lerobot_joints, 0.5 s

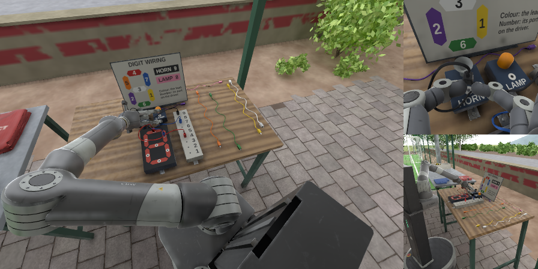R joints -60 66 -64 106 11 11 148, 736 -36 881, 58 -58 -57, -69 -72 4, 6, tips 0 -18 159, 30 123 158, 0 11 159, -30 129 153. Torso joints 699. Base. Head -41 53. Camera -4 109 1560, 46 -39 -80, -65 -76 0
{"j1.pos": -60.1, "j2.pos": 66.3, "j3.pos": -63.8, "j4.pos": 106.0, "j5.pos": 11.0, "j6.pos": 11.1, "j7.pos": 147.8, "grip.pos": 4, "thumb_x.pos": 0.0, "thumb_y.pos": -18.2, "thumb_z.pos": 159.1, "index_x.pos": 30.3, "index_y.pos": 123.2, "index_z.pos": 158.3, "middle_x.pos": 0.0, "middle_y.pos": 10.8, "middle_z.pos": 159.4, "ring_x.pos": -30.3, "ring_y.pos": 129.1, "ring_z.pos": 152.7, "t1.pos": 698.6, "forward.pos": 0.0, "left.pos": 0.0, "turn_left.pos": 0.0, "pan.pos": -40.5, "tilt.pos": 52.9}

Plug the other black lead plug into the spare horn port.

{"j1.pos": -66.9, "j2.pos": 64.0, "j3.pos": -67.2, "j4.pos": 110.4, "j5.pos": 10.6, "j6.pos": 13.9, "j7.pos": 147.1, "grip.pos": 0, "thumb_x.pos": 0.0, "thumb_y.pos": 4.2, "thumb_z.pos": 142.1, "index_x.pos": 30.3, "index_y.pos": 126.5, "index_z.pos": 155.0, "middle_x.pos": 0.0, "middle_y.pos": -22.6, "middle_z.pos": 131.2, "ring_x.pos": -30.3, "ring_y.pos": 126.1, "ring_z.pos": 155.6, "t1.pos": 698.7, "forward.pos": 0.0, "left.pos": 0.0, "turn_left.pos": 0.0, "pan.pos": -40.5, "tilt.pos": 52.9}
